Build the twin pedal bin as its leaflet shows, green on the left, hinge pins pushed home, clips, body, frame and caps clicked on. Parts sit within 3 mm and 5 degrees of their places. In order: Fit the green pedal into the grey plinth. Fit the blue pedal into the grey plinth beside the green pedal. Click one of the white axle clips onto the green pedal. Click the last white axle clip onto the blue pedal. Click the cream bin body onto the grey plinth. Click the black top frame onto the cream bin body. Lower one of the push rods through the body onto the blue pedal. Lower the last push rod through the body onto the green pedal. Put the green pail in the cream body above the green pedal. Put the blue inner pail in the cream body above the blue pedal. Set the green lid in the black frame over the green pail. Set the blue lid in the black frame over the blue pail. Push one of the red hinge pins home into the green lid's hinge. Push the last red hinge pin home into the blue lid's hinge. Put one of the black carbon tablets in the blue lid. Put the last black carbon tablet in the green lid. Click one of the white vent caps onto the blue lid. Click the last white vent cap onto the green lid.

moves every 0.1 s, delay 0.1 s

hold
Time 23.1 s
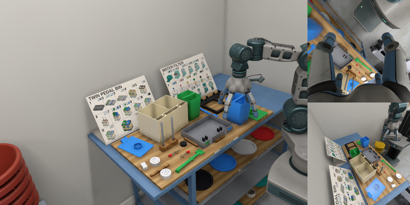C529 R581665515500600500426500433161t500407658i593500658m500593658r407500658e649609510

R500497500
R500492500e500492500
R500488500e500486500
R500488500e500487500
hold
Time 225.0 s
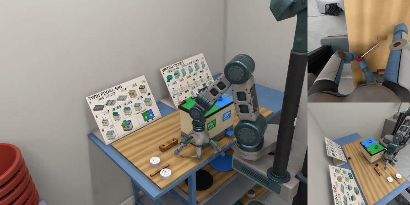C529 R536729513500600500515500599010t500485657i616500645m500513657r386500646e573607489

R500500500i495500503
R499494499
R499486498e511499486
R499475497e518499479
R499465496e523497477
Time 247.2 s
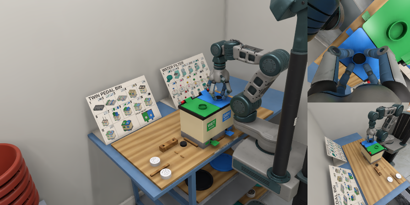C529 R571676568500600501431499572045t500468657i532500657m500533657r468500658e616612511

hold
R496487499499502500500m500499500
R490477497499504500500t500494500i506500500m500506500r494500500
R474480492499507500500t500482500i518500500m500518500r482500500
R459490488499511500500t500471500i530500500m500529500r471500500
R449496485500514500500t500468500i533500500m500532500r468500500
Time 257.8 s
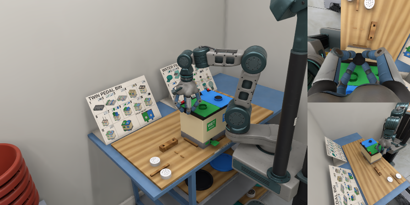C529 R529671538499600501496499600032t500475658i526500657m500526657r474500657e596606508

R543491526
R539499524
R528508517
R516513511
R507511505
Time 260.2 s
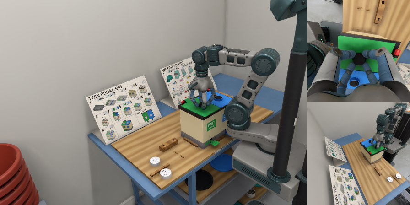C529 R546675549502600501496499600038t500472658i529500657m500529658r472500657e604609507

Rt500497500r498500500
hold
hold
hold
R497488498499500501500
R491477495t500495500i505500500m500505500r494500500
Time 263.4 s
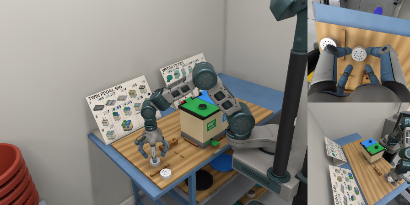C529 R480719507500600500496500600061t500460658i540500658m500540658r460500657e541617504

R500520500501499501500
R500522500
R500516500
R500508500
R500503500
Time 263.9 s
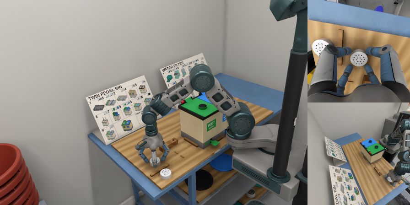C529 R479727507500600501495499600061t500460658i540500658m500540658r460500657e538620504

hold
R501500500t500506500i494500500m500494500r505500500
hold
Rt500506500m500494500
Rt500506500i494500500m500494500r505500500
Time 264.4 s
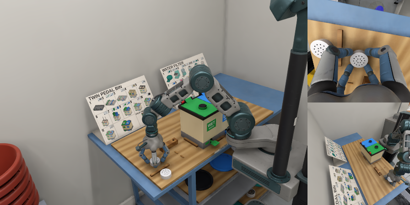C529 R480728507499600501495499600050t500466658i535500658m500535658r465500657e538620504

Rt500501499i494500499m500499499r505500500
Rt500500499i499500499m500499499
Rt500507498i491500497m500489497r507500498
Rt500517494i477500490m500475490r521500491
Rt500525489i464500482m500463482r533500483
Rt500526487i462500480m500461479r536500480
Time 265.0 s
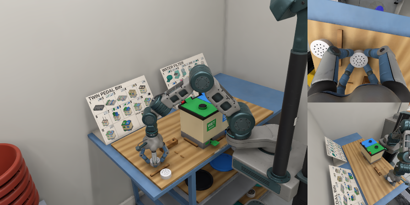C529 R480728507499600501495499600046t500468657i533500657m500533658r468500657e538620504

hold
Rt500525488
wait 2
R501489501
R504478503
R512468509
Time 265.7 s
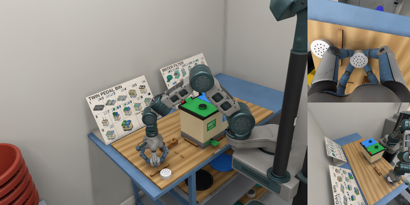C529 R480726507500600501495499600045t500469657i532500657m500533658r468500657e539619504

R522464514
R530462519
R534461522
R535461523
R535461523
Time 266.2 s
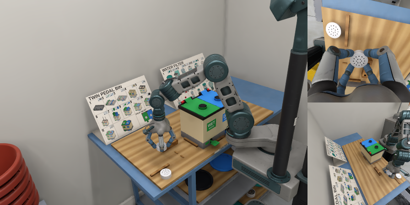C529 R493706516498600501495499600045t500469657i532500657m500533658r468500657e560608507

R535461523
R535460523499500498500
R535460523
R536461524
R536461524
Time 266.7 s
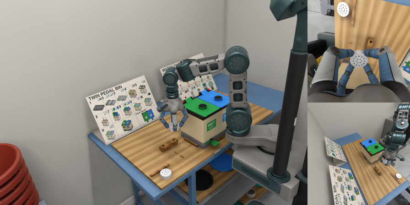C529 R511685528499600500495500600045t500469657i532500657m500533658r468500657e581605509

R536462523
R538466525
R541472527
R545482530
R547490531
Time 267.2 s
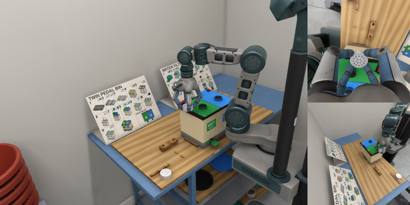C529 R528669540499600500495500600045t500469657i532500657m500533658r468500657e594606509

R548496532
R548498532t500524489
R549500532
R548500531
R545500530e504504496
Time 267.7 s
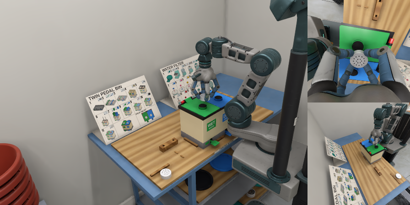C529 R552667556500600500495500600045t500469657i532500657m500533658r468500657e605610507

R541501526e497503495
R529508518501501500500e493502492
R517512510502501500500e496501493
R507509504e499501496
hold
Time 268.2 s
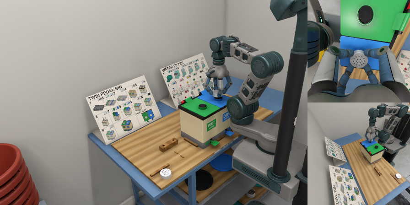C529 R570670568499600501495499600045t500469657i532500657m500533658r468500657e605611504

hold
R500501500
hold
hold
hold
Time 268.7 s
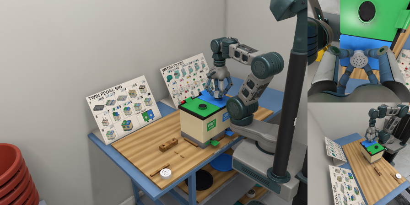C529 R570671568500600502496498600045t500469657i532500657m500533658r468500657e605611504

R500504501
R501507500500499500500
R501508500
R500507500500500501500
R500505500
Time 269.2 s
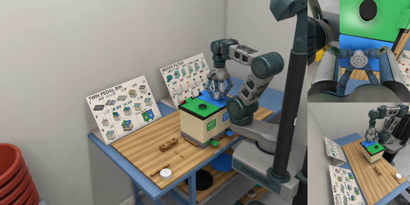C529 R570674568500600502495498600045t500469657i532500657m500533658r468500657e605612503

hold
Rt500524490i463501480m501461478r535501480
hold
hold
R500503500
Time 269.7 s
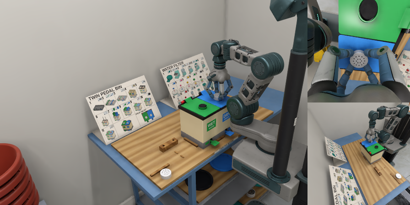C529 R570675568499600502495498600045t500469657i532500657m500533658r468500657e605612503

R500506500
R500507500
R500507500
R500510500
R500512500t500525488m500462479r535500481
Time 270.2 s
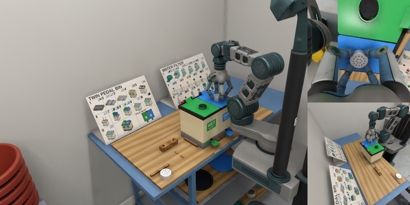C529 R570676568499600502495498600045t500468657i532500657m500533657r468500656e605612503

R500511500
hold
R500507500
R500502500
R500498500
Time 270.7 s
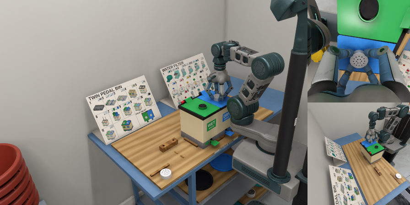C529 R570676568499600502495498600045t500469657i532500657m500533657r468500656e605612503

R500495500
R500495500
hold
hold
hold
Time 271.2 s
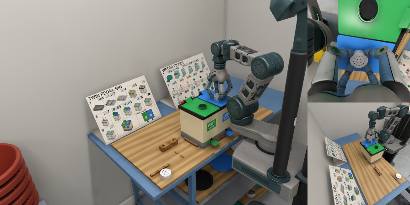C529 R570675568499600501495499600045t500469657i532500657m500533657r468500656e605612503

hold
hold
hold
hold
hold
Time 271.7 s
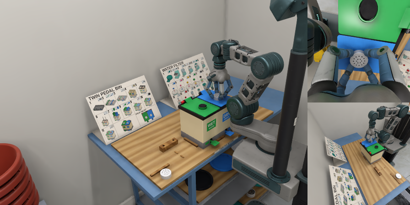C529 R570675568499600501495499600045t500469657i532500657m500533657r468500656e604612503

hold
hold
hold
hold
R500502500
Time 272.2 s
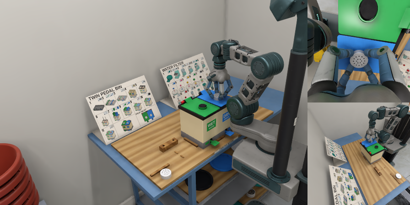C529 R570675568499600501495499600045t500469657i532500657m500533657r468500656e605612503

R500504500t500519492i471500486m500470486r527500487
Rt500507498i490500497m500489497r510500497
Rt500499500i501500500m500501500r499500500
Rt500497500i503500500m500503500r497500500
Rt500495500i505500500m500505500r495500500
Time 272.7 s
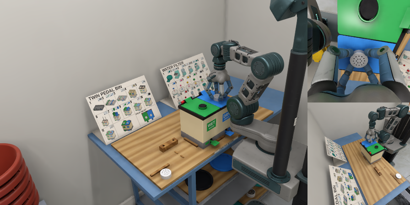C529 R570676568499600502495498600050t500466657i535500658m500535658r466500657e605612503

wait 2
Rt500498500i502500500
Rm500501499r499500500
Rr499500500
hold
Rt500499500
Rr499500500
hold
R500492499
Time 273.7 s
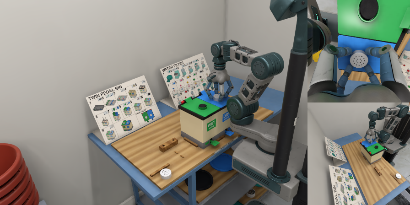C529 R570676568499600502495498600060t500461657i539500658m500539657r461500657e605612503

R499479499499500499500
R491474491498500499500m500501500
R477480478499501499500e493497495
R467490466499502500500i501500500e490496487
R462498459500502500500e498498490
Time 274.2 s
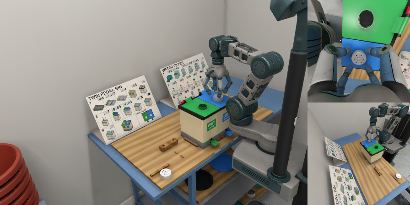C529 R564667562500600500496500600061t500461657i539500658m500540657r461500657e603611501

R461503458500502500500e511500502
R462504461500503500500e515500512
R463503460e509499511
R463503458499502500500
R463504458
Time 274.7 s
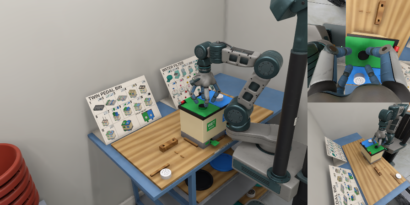C529 R546669543501600501500499600061t500461657i540500658m500540657r461500657e606610503

R462510459500502501500
R463518462500502501500
R466526465500502501500
R468532467500502502500
R470535468500502502500
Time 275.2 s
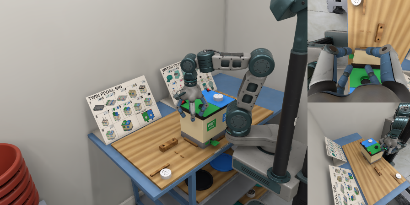C529 R528676522501600501504499600061t500461657i540500658m500540657r461500657e596607502

R470536469
R470537469500501502500
R470537469500502502500
R470537468500502502500
R470537468500502502500
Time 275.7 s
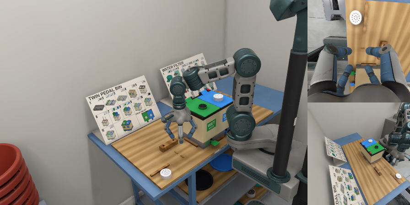C529 R511696504500600502507498600061t500461657i540500658m500540657r460500657e576605498

R470537468
R471535470500501502500
R473533472500502502500
R478528476
R483521482
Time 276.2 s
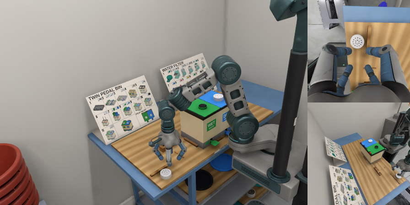C529 R498713489499600503510497599061t500461657i540500658m500540657r460500657e559609492

R489513489
R495506495
hold
hold
R500500501
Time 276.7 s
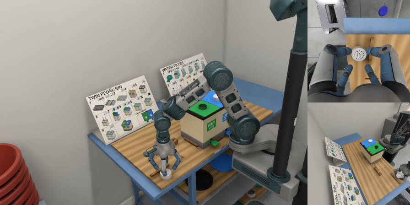C529 R493719484498600503510497599061t500461657i540500658m500540657r460500657e552612489

hold
hold
hold
R500511501500501501500
R500521501
R500523501
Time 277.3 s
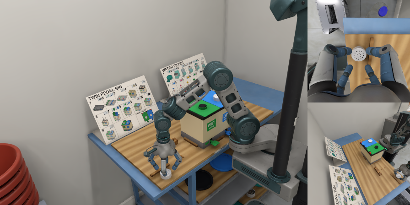C529 R493722484498600503511497599061t500461657i540500658m500540657r460500657e550613489

R500517501
R500509501
R500503500
hold
Rt500504500i494500499m500496500r504500500
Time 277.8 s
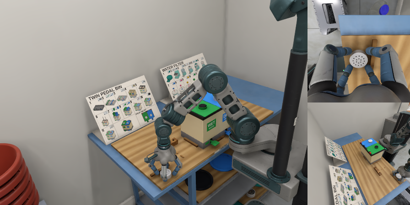C529 R493728484497600503511497599061t500461657i540500658m500540657r460500657e547614488

Ri494500499
Rt500504500i495500500m500496500
Rt500504500i496500500m500496500r504500500
Rt500504500i496500500m500496500r504500500
Rt500504500i495500500m500496500r504500500
Rt500503499i494500498m500495498r505500498
Rt500512495i480500492m500480492r520500492
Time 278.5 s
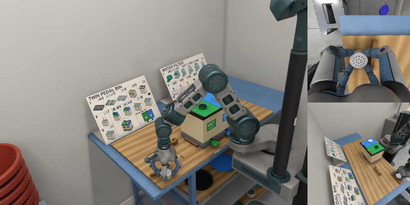C529 R493728484497600503511497599050t500466658i534500658m500535657r465500658e547614488

Rt500521490i467500483m500468484r533500484
Rt500524488i464500480m500464481r536500481
Rt500523490m500465482
Rt500522490i465500481
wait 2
R501489501
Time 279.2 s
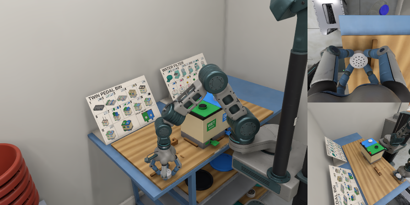C529 R493728484497600503511497599046t500468656i532500657m500533657r467500657e547614488

R502478502
R508468509
R514464517
R521462525499500499500
R526463530
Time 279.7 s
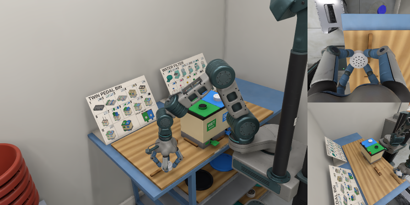C529 R495716488497600503511497599046t500468656i532500657m500533657r467500657e556609491

R529464533
R529464534500500498500
R529463534
R529463534499500498500
R529464534
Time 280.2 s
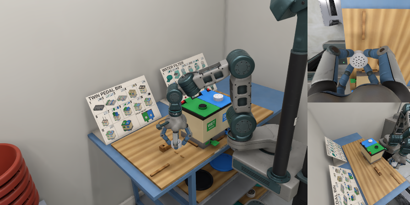C529 R511695506498600502511499599046t500468656i532500657m500533657r467500657e582605500

R529464534
R529464534500500498500
R529464534
R529465535499500498500
R530468536
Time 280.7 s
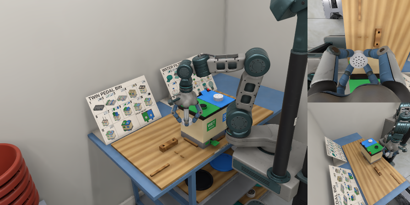C529 R525676524499600501511500599046t500468656i532500657m500533657r467500657e596607502

R533475539
R534484540
R533493540
R530501536
R521509524502500500500e513504506
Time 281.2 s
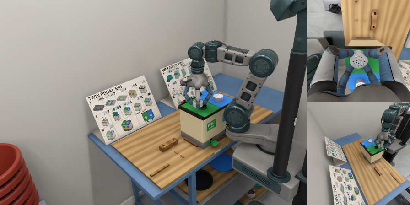C529 R540667542499600500511500599046t500468656i532500657m500533657r467500657e601609503

R512513512504501501500
R504511504503500501500
hold
R499502501
hold
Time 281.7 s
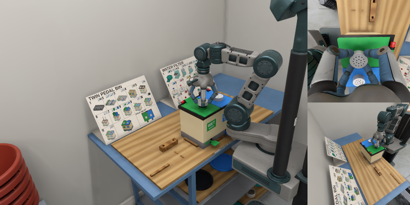C529 R546671549498600503511497599046t500468656i532500657m500533657r467500657e605610504

hold
hold
hold
R500503500500501501500
R500507500
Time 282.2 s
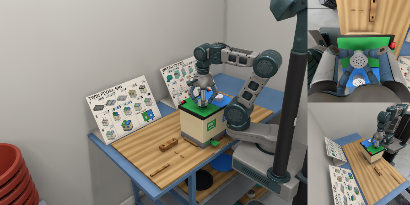C529 R546672549498600503512497599046t500468656i532500657m500533657r467500657e606610504

R500509501500500501500
R500508500500500501500
R500505500
hold
hold
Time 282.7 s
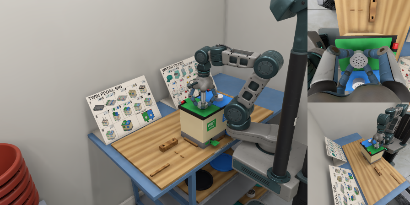C529 R546675549497600503512497599046t500468656i532500657m500533657r467500657e606611504

hold
R500502500
R500505500
R500507500
R500507500
R500509500
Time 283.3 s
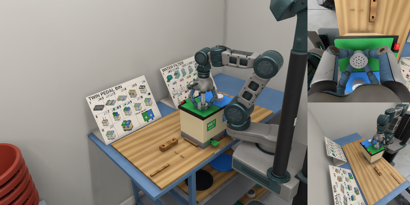C529 R546676549497600503512497599046t500468656i532500657m500533656r467500656e606611504

R500511500
R500511500
R500509500
R500505500
R500501500
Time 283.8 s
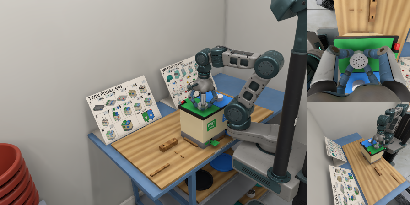C529 R546677549496600504512497599046t500469656i532500657m500533656r467500656e606611504

R500497500
R500494500
R500494500
hold
hold
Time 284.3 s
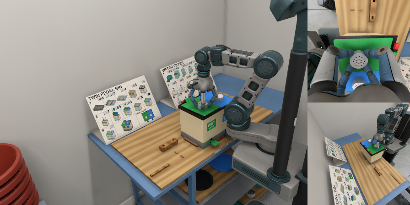C529 R546675549497600503512498599046t500469656i532500657m500533657r467500656e606611504

hold
hold
hold
R500502500
R500504500t500517493i473500487m500473488r527500488
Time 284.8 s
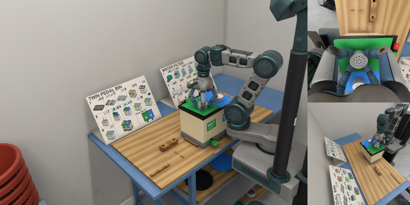C529 R546675549497600503512498599046t500469656i532500657m500533657r467500656e606610504

Rt500506498i490500497m500490497r510500497
Rt500499500i501500500m500501500r499500500
Rt500497500i503500500m500503500r497500500
Rt500497500i503500500m500503500r497500500
hold
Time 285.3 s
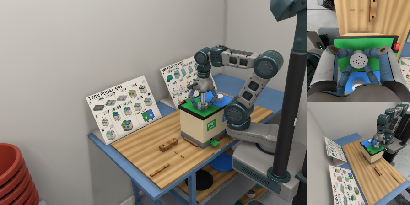C529 R546676549497600503512497599052t500465656i535500657m500536657r464500657e606611504

hold
Rt500498500i503500500m500501500r499500500
Rt500497501i503500500m500502500r498500500
Ri503500500
Rt500498501r498500500
hold
Rt500499500
hold
R500495500499500499500m500501500
R500486501498500497500
